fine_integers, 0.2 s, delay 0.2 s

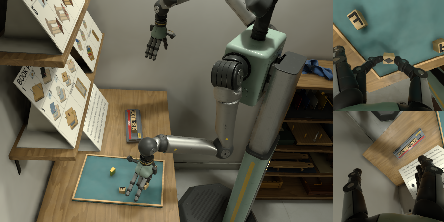R 546 2 425, 0 0 -100, 0 100 0, 126, tips 0 -75 145, 23 74 147, 0 74 147, -23 74 147. L 250 506 54, 0 0 -100, 0 -100 0, 23, tips 0 22 144, 23 -96 134, 0 -19 146, -23 -96 135. Base. Camera -262 1307 1205, 38 -70 -61, -84 -54 9
54560,160,42538,-12,-31395,31,12610,0,-7530,14509,2303,7362,14674,0,7363,14674,-2303,7363,14674,25049,50566,5429,31407,-45,11,2281,0,2165,14421,2303,-9628,13450,0,-1886,14568,-2303,-9573,13463,0,0,0

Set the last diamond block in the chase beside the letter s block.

54522,153,42557,-11,-31387,26,12610,0,-7528,14510,2303,7360,14675,0,7360,14675,-2303,7360,14675,29662,46003,8148,31264,-2488,91,781,0,996,14041,2303,-8928,13950,0,-398,14054,-2303,-8787,14063,-3,4,0
